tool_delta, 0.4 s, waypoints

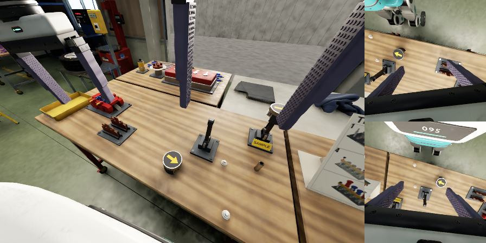R 71 106 142, 0 100 0, -94 0 33, 128. L -260 179 280, 10 99 1, -99 10 11, 128. Base. Head 19 44. Camera 509, 0 69 72, 100 0 0

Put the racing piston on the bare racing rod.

R500500500500500500500 L501530557512505491500 B500500500
